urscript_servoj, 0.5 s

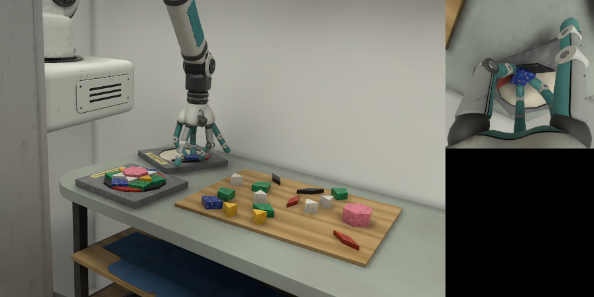R joints -3 64 75 0 41 -67, 692 35 37, 0 -1 -100, 33 94 -1, 35, tips 0 -24 146, 95 -31 143, 17 23 146, -14 20 146, -100 -32 140. Torso joints 842. Base. Camera -445 -509 416, 89 36 -27, 39 -92 7
servoj([-0.0567, 1.1158, 1.3071, -0.0081, 0.7148, -1.1735])
rq_move(198)
set_thumb([0.000, -0.024, 0.146])
set_index([0.095, -0.031, 0.143])
set_middle([0.017, 0.023, 0.146])
set_ring([-0.014, 0.020, 0.146])
set_little([-0.100, -0.032, 0.140])
set_torso([0.842])
set_base([0.000, 0.000, 0.0000])

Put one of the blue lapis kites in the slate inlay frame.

servoj([-0.0573, 1.1000, 1.3148, -0.0100, 0.7251, -1.1360])
rq_move(183)
set_thumb([0.000, -0.029, 0.146])
set_index([0.104, -0.034, 0.137])
set_middle([0.018, 0.026, 0.146])
set_ring([-0.017, 0.023, 0.146])
set_little([-0.107, -0.035, 0.135])
set_base([0.000, 0.000, -0.0001])
